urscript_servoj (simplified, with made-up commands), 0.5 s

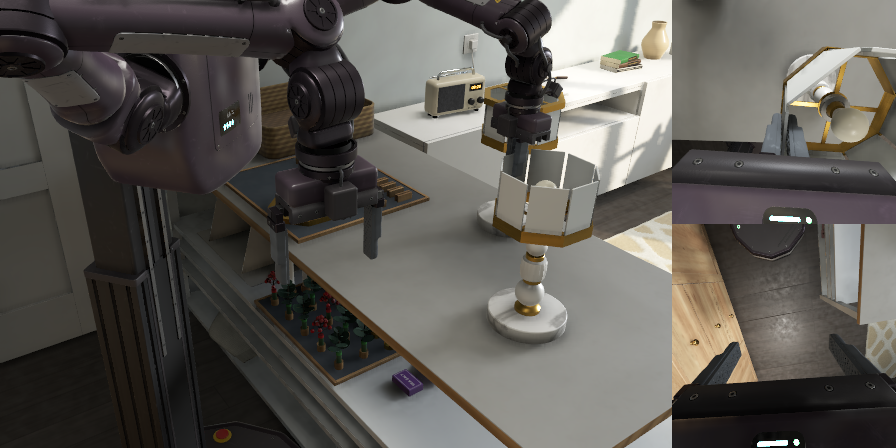R joints 160 54 -144 126 -77 33 -169, 383 -278 1161, 0 0 -100, 69 72 0, 110. L joints 114 41 -126 77 -75 22 -8, 567 317 1053, 0 0 -100, 75 -66 0, 6. Torso joints 806. Base. Camera 613 -943 1594, -27 83 -48, 95 31 -1
right: servoj([2.7915, 0.9410, -2.5193, 2.1906, -1.3424, 0.5776, -2.9522])
right: rq_move(0)
left: servoj([1.9903, 0.7095, -2.1923, 1.3410, -1.3105, 0.3859, -0.1393])
left: rq_move(241)
set_torso([0.806])
set_base([0.000, 0.000, 0.0000])

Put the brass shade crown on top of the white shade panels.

right: servoj([2.7925, 0.9419, -2.5195, 2.1916, -1.3431, 0.5774, -2.9522])
left: servoj([2.0233, 0.7078, -2.1846, 1.3396, -1.3476, 0.4018, -0.1510])
left: rq_move(209)
set_base([0.000, 0.000, 0.0002])
